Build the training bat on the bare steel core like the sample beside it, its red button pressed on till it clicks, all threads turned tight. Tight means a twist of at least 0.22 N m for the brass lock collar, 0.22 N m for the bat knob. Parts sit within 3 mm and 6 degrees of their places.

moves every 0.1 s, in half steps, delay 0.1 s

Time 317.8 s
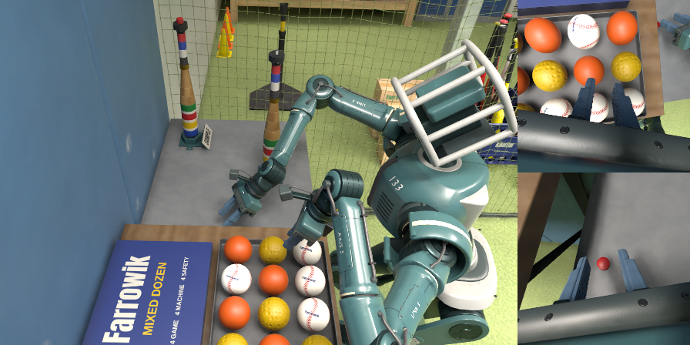C542 R480743466433571477468500595040e553670536 L523687401460591514533500594024e554672327

hold
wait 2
R494510495
R491522489
R489540485500500502500
R489548487
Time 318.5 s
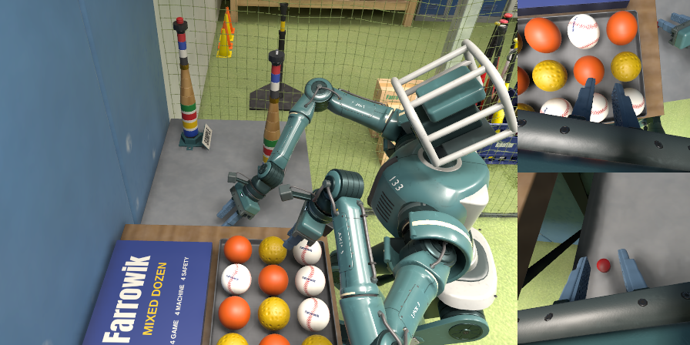C542 R479746465433571478468500595040e552673534 L523687401460591514533500594024e554672327

R493546491e490530483
R496534496e493518487
R500518500e498512498
hold
hold
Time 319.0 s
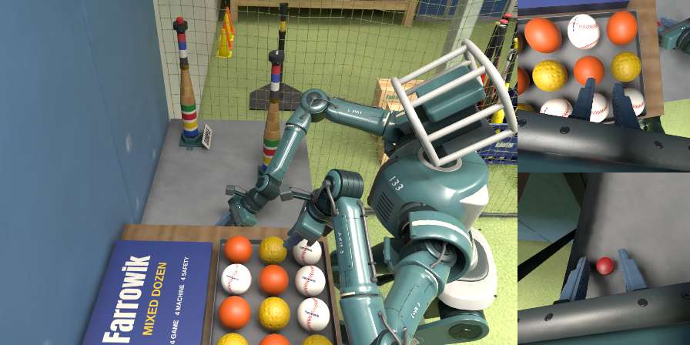C542 R478755463433570478468500595040e550680531 L523687401460591514533500594024e554672327

R498498500500500500460
hold
R500500500
hold
hold
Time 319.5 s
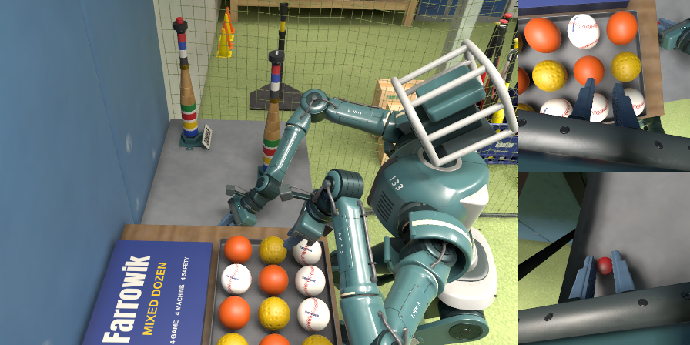C542 R478755463433570478468500595022e550680531 L523687401460591514533500594024e554672327

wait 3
R500484500
R502464502500502500500
R507434509500504500500
R515414513500504500500e518434518
R522398520500506500500e528420525
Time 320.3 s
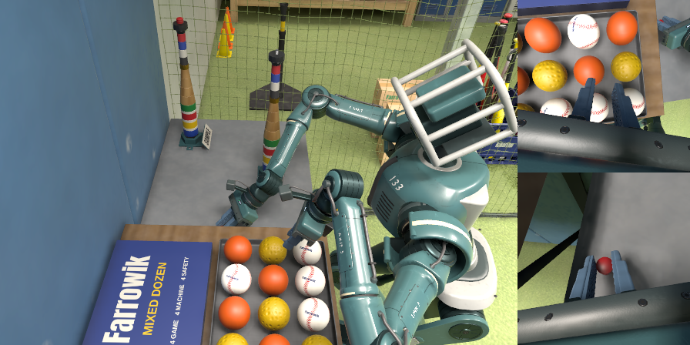C542 R478748464432570478470500595022e551676533 L523687401460591514533500594024e554672327

R526392527500508498500e534422527
R527390531500508498500e541426532
R529392533500506500500e547430533
R531394535500506500500e551436533
R530394539500506500500e555444533
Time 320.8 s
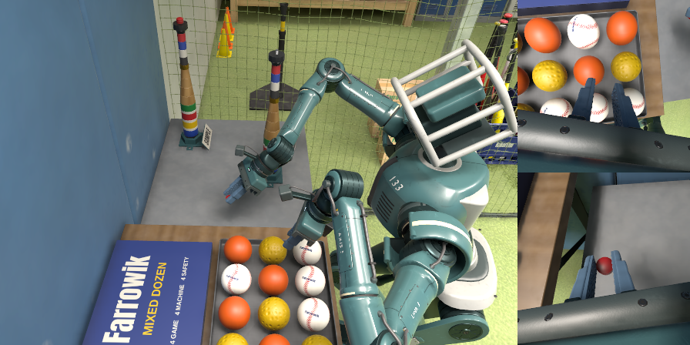C542 R485720471431570482475500597022e561656540 L523687401460591514533500594024e554672327

R530394541500506498500e557450534
R530398541500504498500e557458532
R532398543500504500500
R532400547500506500500
R531400549500506500500
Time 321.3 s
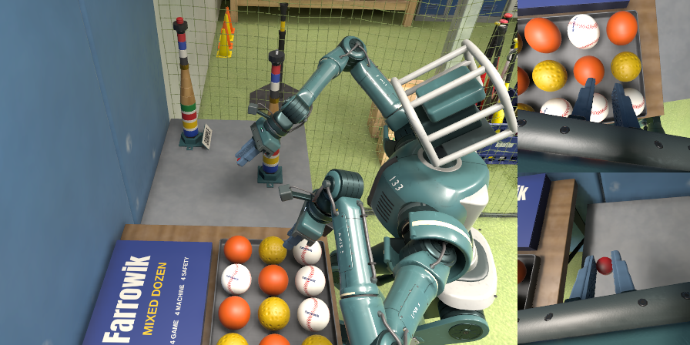C542 R492696480431571485479500598022e576644549 L523687401460591514533500594024e554672327

R531400551500506500500
R531402553500506500500e554482523
R531402557500506500500e552482519
R531404559500506500500e549488517
R532408563500506498500e543492514
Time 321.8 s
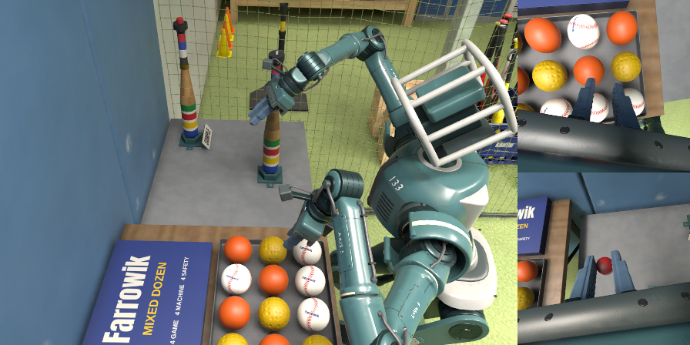C542 R502667495430570489485500599022e590639557 L523687401460591514533500594024e554672327

R532410565500506498500e539492512
R532410567502508500500
R533414573502510500500
R533418577500510500500
R530426581500512500500
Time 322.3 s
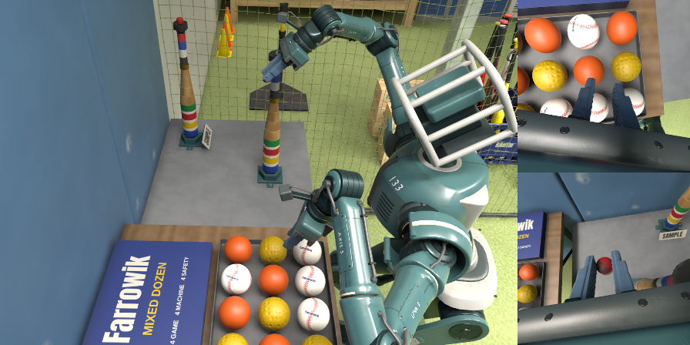C542 R510643513430571494491500600022e601637560 L523687401460591514533500594024e554672327

R528434585500514500500
R521458576500516500500
R514480564500516500500
R504504543502512500500e515504507
R498516524502508500500
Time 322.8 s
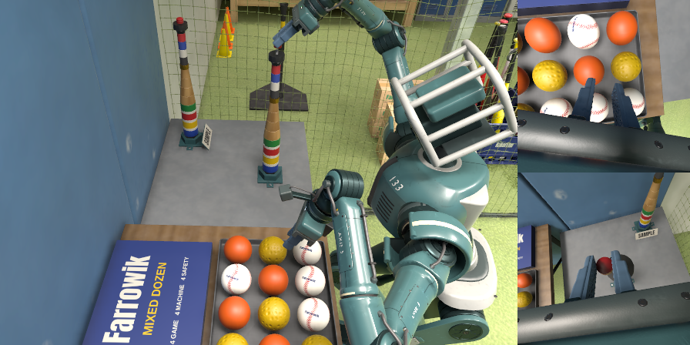C542 R517629533429571502503500600022e606637562 L523687401460591514533500594024e554672327

R495514508
R496506502500502500500
hold
hold
R500502500
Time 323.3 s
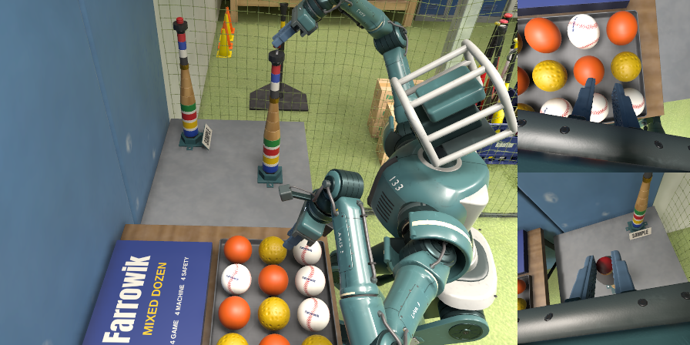C542 R516631536429571505507499600022e607638562 L523687401460591514533500594024e554672327

R500504500
R500506500
R500510500
R500512500
R500512500
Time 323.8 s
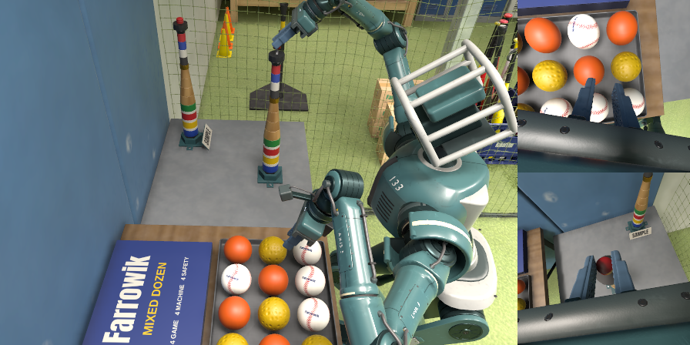C542 R516632536429571505507499600022e608639563 L523687401460591514533500594024e554672327

R500512500
R500512500
R500514500
R498514500498500500500
R500510498
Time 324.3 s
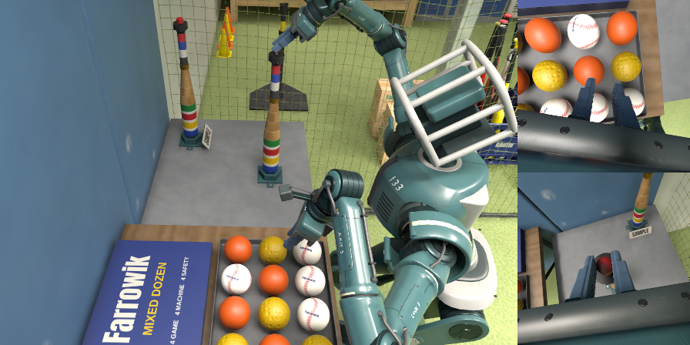C542 R516636536429571506507499600022e608640564 L523687401460591514533500594024e554672327

R500500500500500500500
R498500500500500498500
hold
hold
hold
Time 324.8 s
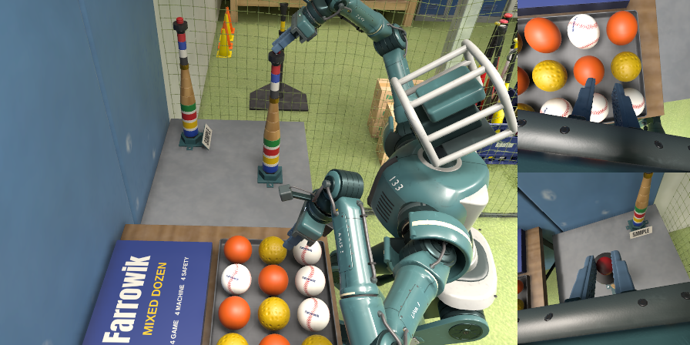C542 R516636536429570505507500600022e608640564 L523687401460591514533500594024e554672327

hold
R500500500500500500511
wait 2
R500500500
hold
R500494500
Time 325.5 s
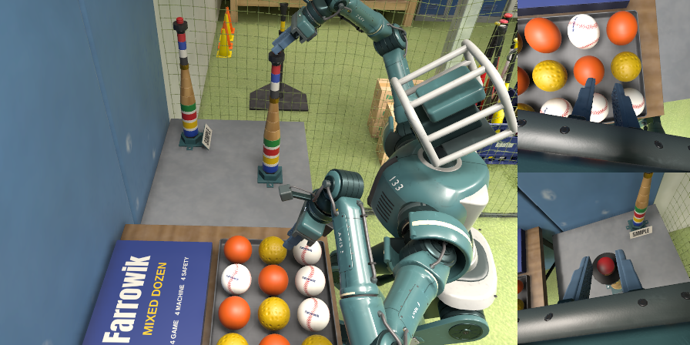C542 R516636536429570505507500600033e608640564 L523687401460591514533500594024e554672327

R500484500500500504467
R498478500501500512500
R498478500500500520500
R498482500502500526500
R498486502503500530500
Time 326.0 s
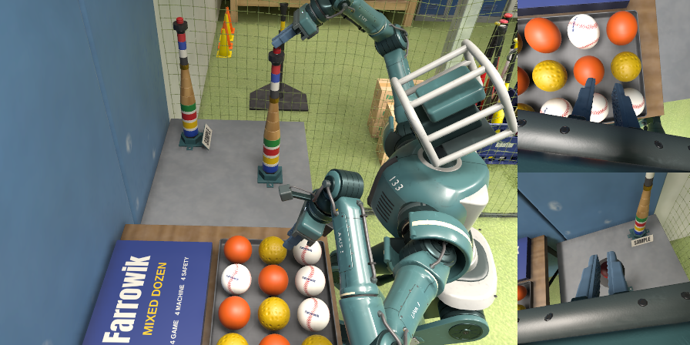C542 R516631536422563505507500600007e609641565 L523687401460591514533500594024e554672327

R498490502503500534500
R498494502503500536500
R498496500503500536500
R496498500503500534500
R498500500503500534500
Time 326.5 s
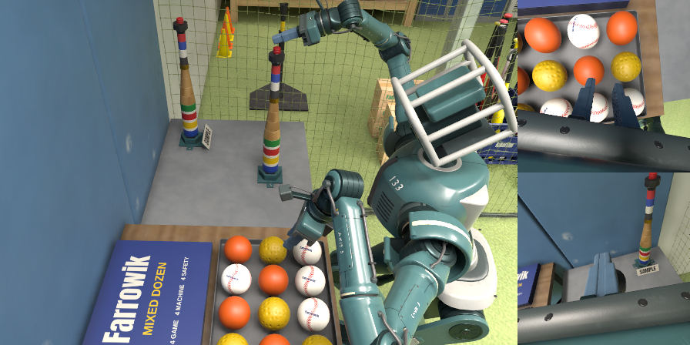C542 R516629536408538507508500600000e616650571 L523687401460591514533500594024e554672327

R498504500503500536500
R498506500503500534500
R498506500501500530500
R498508500502500524500e515526509
R500508502500500516500
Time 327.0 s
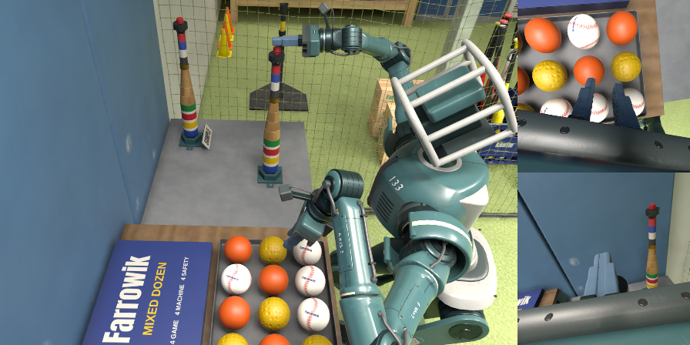C542 R515630536400506508508500600000e620660576 L523687401460591514533500594024e554672327

R500504500501500510500
hold
hold
hold
R500502500
R500506500
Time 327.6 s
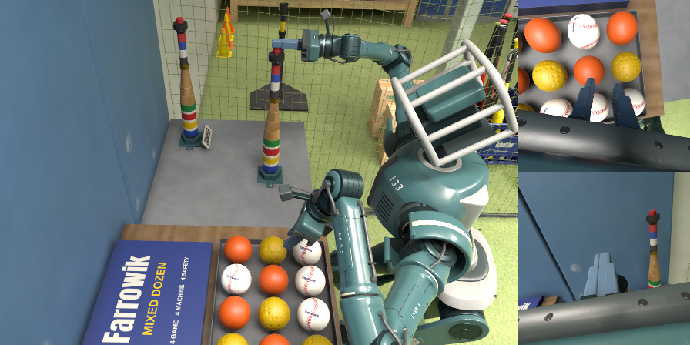C542 R515631536400500508508500600000e622663577 L523687401460591514533500594024e554672327

R500512500
R500514500
R500520500
R498526502
R496532502
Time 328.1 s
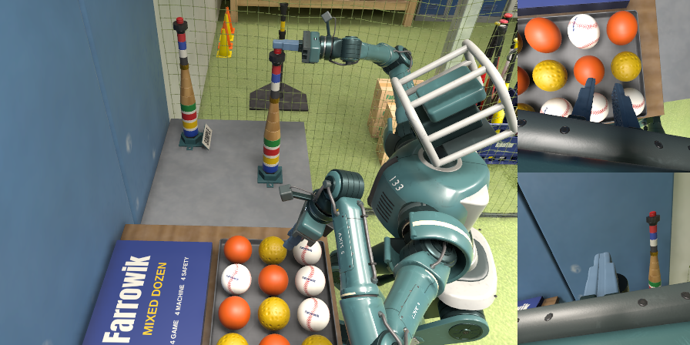C542 R516632536400498508508500600000e622664577 L523687401460591514533500594024e554672327

R494538501
R494540503
R494544503
R492546503
R490548503
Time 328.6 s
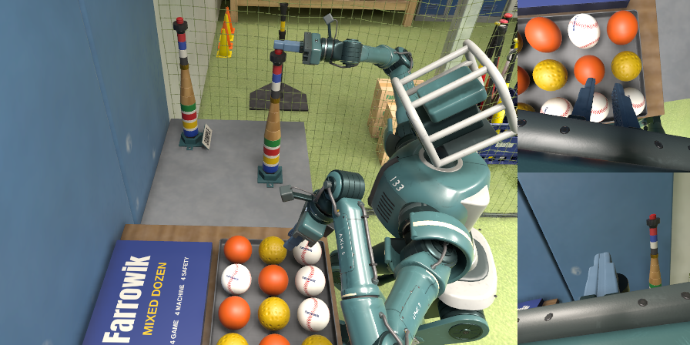C542 R516632535400495507507499600000e623665577 L523687400460590514533500594024e554672327

R487550505
hold
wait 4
R490540503495500485500
R494528499495500485540
R505512492495500487540
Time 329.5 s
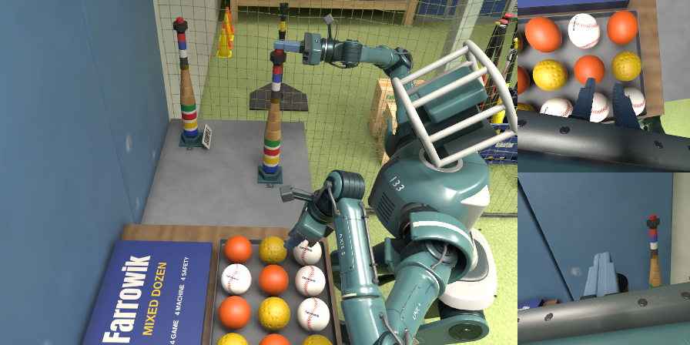C542 R516632535400495507507500600000e622666577 L523687400460590514533500594024e554672327

R520498480497500490540
R542490464499500494540
R561486450500500498540
R565492446500500500540
R559502451500500498540
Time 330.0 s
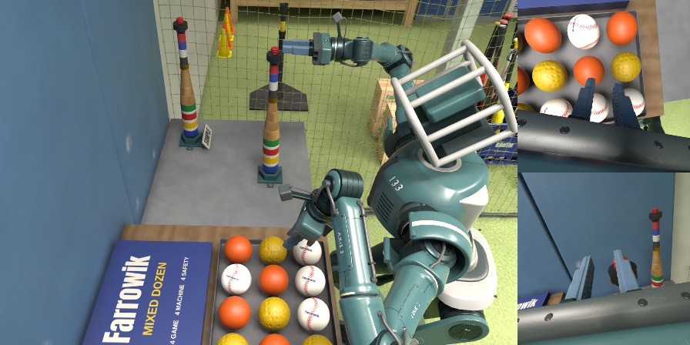C542 R524630529400500507507501600034e623663577 L523687401460591514533500594024e554672327

R544506464500500498540
R528504477500500500540
R513502489500500500540
R504502496500500500540
hold
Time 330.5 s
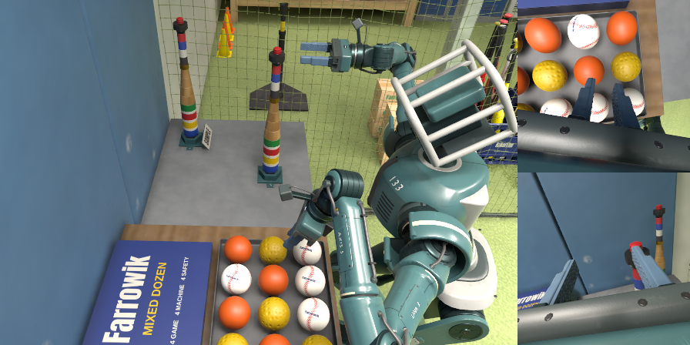C542 R534631520400500508508501600074e624661576 L523687401460591514533500594024e554672327

hold
hold
hold
hold
hold
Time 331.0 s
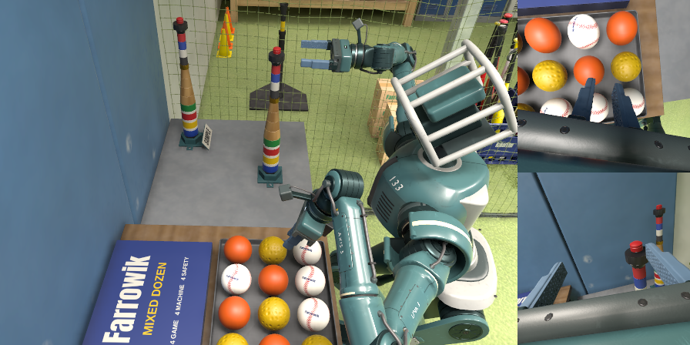C542 R534631520400500508508501600110e624661576 L523687401460591514533500594024e554672327

hold
hold
hold
hold
hold
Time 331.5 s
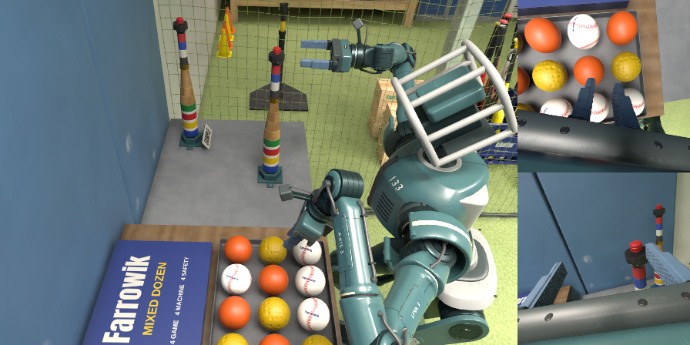C542 R534631520400500508508501600110e624661576 L523687401460591514533500594024e554672327

hold
hold
hold
hold
hold
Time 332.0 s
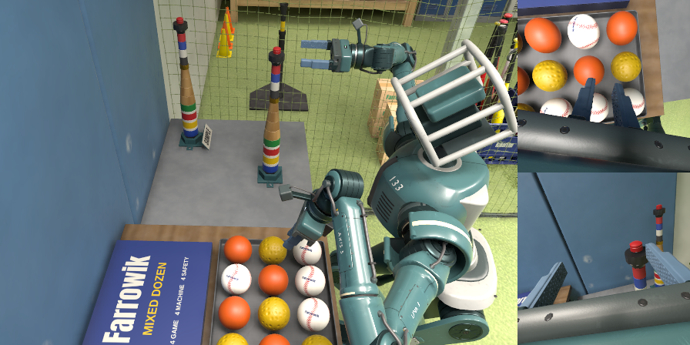C542 R534631520400500508508501600110e624661576 L523687401460591514533500594024e554672327

done
